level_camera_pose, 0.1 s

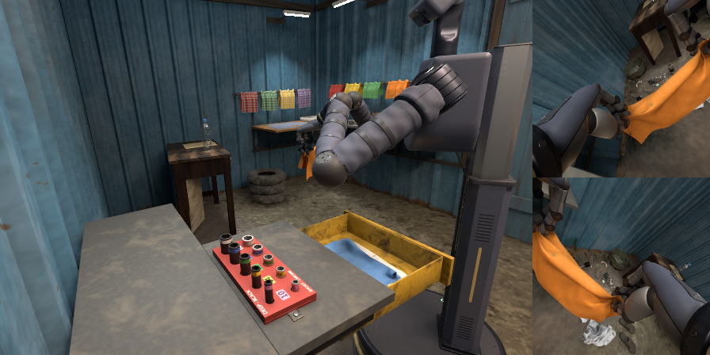R 217 226 1225, -17 98 9, -94 -19 27, 0, tips 16 30 123, 23 44 124, 5 42 123, -10 42 56, -22 41 51. L 140 226 1053, -16 98 8, 78 18 -60, 0, tips 17 -40 123, 25 -53 125, 5 -53 124, -10 -43 56, -22 -42 51. Base. Camera 1207, -2 29 96, 100 5 0
R554557556483598509406481527000t500500500i500500500m500500500r500500500l500500500 L535556513484598508578518440000t500500500i500500500m500500500r500500500l500500500 B500500500

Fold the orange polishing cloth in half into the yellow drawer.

R554557557483598509406481527000t501516495i497493496m500495497r501500500 L535557513485598508578517440000t500482492i496510496m500507496 B499500503
